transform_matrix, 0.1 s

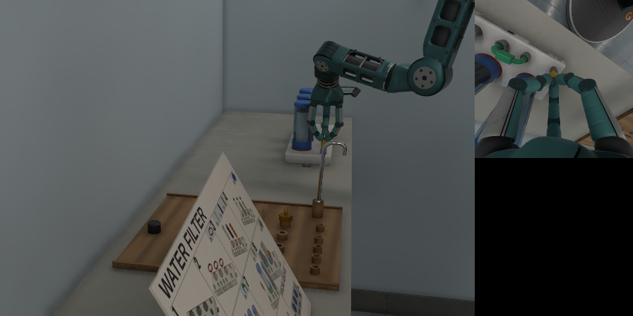R 425 -116 84, 0 1 -100, -24 97 1, 7, tips 0 -12 152, 10 6 152, -10 6 152. Base. Camera -17 1489 554, 38 -87 -31, -91 -41 1
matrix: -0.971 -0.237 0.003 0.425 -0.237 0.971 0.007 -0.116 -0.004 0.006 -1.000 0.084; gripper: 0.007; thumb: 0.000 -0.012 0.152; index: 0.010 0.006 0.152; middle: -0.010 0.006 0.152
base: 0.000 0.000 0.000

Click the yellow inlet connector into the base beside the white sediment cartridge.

matrix: -0.971 -0.237 0.003 0.425 -0.237 0.971 0.007 -0.116 -0.005 0.006 -1.000 0.080; gripper: 0.000; thumb: 0.000 -0.008 0.149; index: 0.005 0.001 0.149; middle: -0.005 0.001 0.149
